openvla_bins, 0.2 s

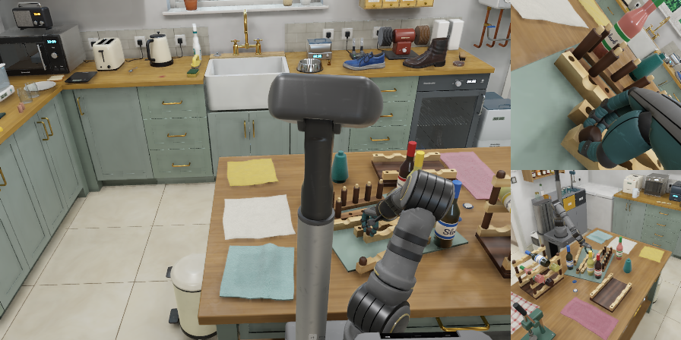R 365 196 1330, 4 85 52, -27 -49 83, 14, tips 12 27 104, 21 53 105, 5 55 104. Base. Camera 908, -4 -86 -51

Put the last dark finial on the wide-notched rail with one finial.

129 129 126 128 126 126 0 128 128 128 128 128 128 128 128 128 128 128 128
